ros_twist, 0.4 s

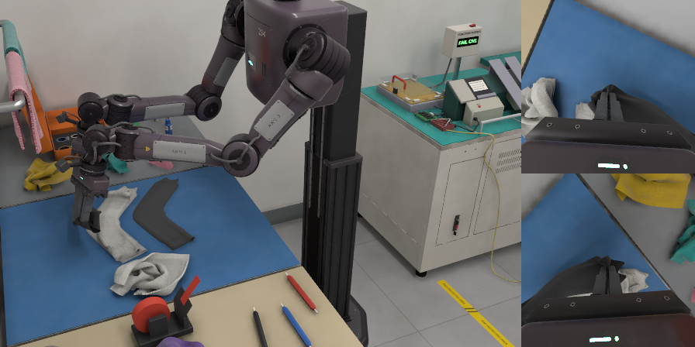R 594 -221 903, 18 -12 -98, -60 -80 -1, 4. L 644 23 905, 33 9 -94, 29 -96 1, 3. Base. Camera 734 1333 1744, -36 -79 -50, -91 41 -1

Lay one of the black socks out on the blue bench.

right_twist: {linear: {x: -0.177, y: 0.005, z: 0.014}, angular: {x: 0.00, y: 0.00, z: 0.00}}
right_gripper: {position: 0.005}
left_twist: {linear: {x: -0.183, y: 0.006, z: 0.015}, angular: {x: 0.00, y: 0.00, z: 0.00}}
left_gripper: {position: 0.000}
cmd_vel: {linear: {x: 0.000, y: 0.000}, angular: {z: 0.000}}
